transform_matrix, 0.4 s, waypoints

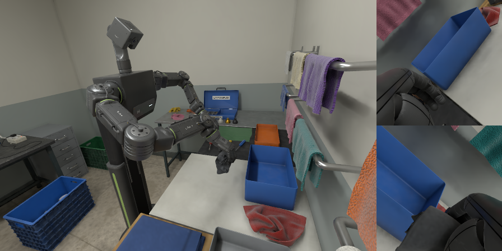R 570 -72 1002, 5 -1 -100, 99 -9 5, 22, tips 13 17 105, 18 52 106, 3 51 105, -11 46 103, -23 47 92. L 409 272 971, 16 -6 -99, -93 34 -17, 36, tips 13 -15 105, 18 -64 105, 4 -64 105, -11 -64 102, -23 -65 92. Base. Camera 677 -732 1447, -36 85 -38, 93 36 -9
right matrix: 0.090 0.995 0.052 0.570 0.996 -0.089 -0.008 -0.072 -0.003 0.052 -0.999 1.002; gripper: 0.022; thumb: 0.013 0.017 0.105; index: 0.018 0.052 0.106; middle: 0.003 0.051 0.105; ring: -0.011 0.046 0.103; little: -0.023 0.047 0.092
left matrix: -0.342 -0.926 0.159 0.409 -0.940 0.337 -0.058 0.272 0.000 -0.169 -0.986 0.971; gripper: 0.036; thumb: 0.013 -0.015 0.105; index: 0.018 -0.064 0.105; middle: 0.004 -0.064 0.105; ring: -0.011 -0.064 0.102; little: -0.023 -0.065 0.092
base: 0.000 0.000 0.000

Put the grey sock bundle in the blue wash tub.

right gripper: 0.007; thumb: 0.013 0.022 0.104; index: 0.018 0.049 0.105; middle: 0.003 0.050 0.105; ring: -0.011 0.044 0.102
left matrix: -0.338 -0.928 0.155 0.409 -0.941 0.334 -0.055 0.271 -0.001 -0.165 -0.986 0.972; gripper: 0.037; thumb: 0.013 -0.014 0.104; index: 0.018 -0.064 0.106; middle: 0.003 -0.064 0.105; little: -0.023 -0.066 0.092
base: 0.016 -0.001 0.038
